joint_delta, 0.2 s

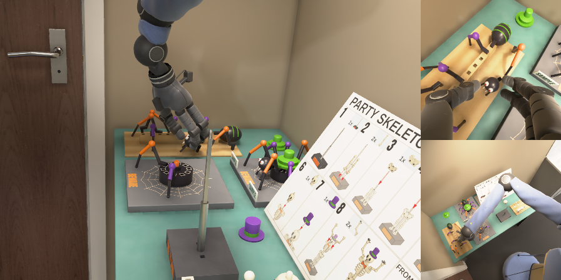R joints 85 29 -113 97 -61 -34 -108, 852 -145 849, 44 -11 -89, -13 -99 6, 42, tips 0 -33 177, 15 32 178, -15 32 178. Torso joints 811. Base. Camera 20 -826 1276, 75 55 -37, 61 -79 8

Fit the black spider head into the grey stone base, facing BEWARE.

R493504500509511470525499t500499500i500500500m500499500
